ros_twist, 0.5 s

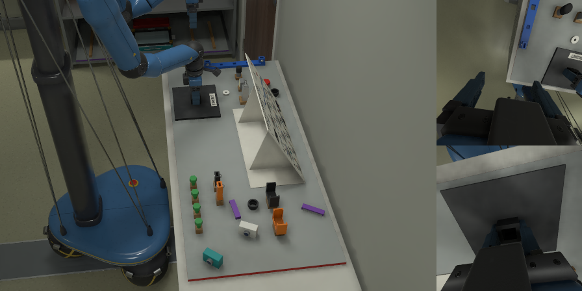R 391 73 39, 1 0 -100, 2 100 0, 40. L 410 354 232, 0 0 -100, 0 -100 0, 94. Base. Camera 257 -1551 1348, 10 71 -70, 99 -13 0

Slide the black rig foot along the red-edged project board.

right_twist: {linear: {x: -0.001, y: 0.000, z: 0.015}, angular: {x: 0.00, y: 0.00, z: -0.04}}
right_gripper: {position: 0.028}
left_twist: {linear: {x: 0.000, y: 0.000, z: 0.000}, angular: {x: 0.00, y: 0.00, z: 0.00}}
left_gripper: {position: 0.094}
cmd_vel: {linear: {x: 0.000, y: 0.000}, angular: {z: 0.000}}
